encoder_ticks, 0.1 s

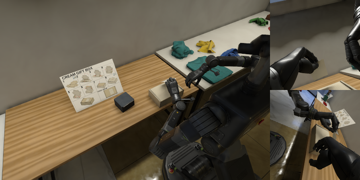R joints 62 62 -69 125 84 -57 -15, 359 -149 132, 0 0 -100, 31 95 0, 36, tips 15 21 124, 21 72 125, 4 73 126, -12 73 121, -28 75 109. L joints 18 27 -59 115 -80 -43 109, 449 -10 185, 84 -45 -29, -35 -5 -93, 0, tips 16 -44 123, 21 -54 125, 4 -54 125, -12 -47 120, -27 -51 109. Torso joints 296. Base. Camera -129 617 943, 61 -33 -72, -51 -86 -4
2753,2750,1268,3466,3007,1394,1880,36,15,21,124,21,72,125,4,73,126,-12,73,121,-28,75,109,2257,2350,1372,3362,1133,1557,3288,0,16,-44,123,21,-54,125,4,-54,125,-12,-47,120,-27,-51,109,296,0,0,2048

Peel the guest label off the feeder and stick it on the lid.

2754,2750,1269,3466,3007,1394,1881,36,15,21,124,21,72,125,4,73,125,-12,73,121,-28,74,109,2251,2349,1353,3343,1109,1541,3284,0,18,-60,116,20,-41,120,5,-48,122,-12,-46,120,-27,-51,109,296,0,0,2048
